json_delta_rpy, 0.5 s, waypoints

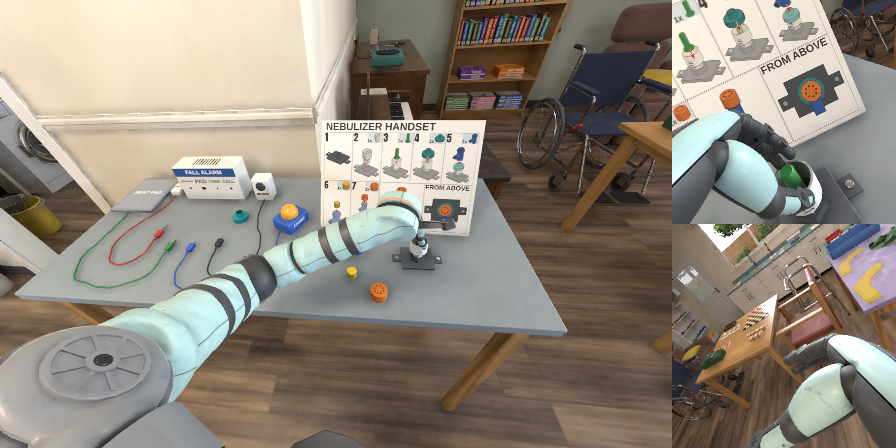R 385 -387 410, 93 27 -23, 21 -94 -28, 81, tips 13 -10 103, 18 89 104, 3 90 105. L 591 103 80, 19 -35 -92, -90 -43 -2, 32, tips 13 -17 105, 18 -61 106, 3 -61 105. Base. Head 30 36. Camera 134 43 533, 61 40 -68, 50 -86 -7

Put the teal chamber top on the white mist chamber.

{"right": {"rotation": {"roll": -0.1, "pitch": -0.1, "yaw": 0.0}}, "left": {"position": {"x": -4.1, "y": 12.6, "z": 20.4}, "grip": 0.69, "thumb": {"thumb_x": -0.1, "thumb_y": 12.7, "thumb_z": 0.0}, "index": {"index_x": 0.0, "index_y": -14.0, "index_z": -0.3}, "middle": {"middle_x": 0.1, "middle_y": -15.4, "middle_z": -0.2}}, "base": {"forward": -0.1, "left": 0.0, "turn_left": 0.0}}
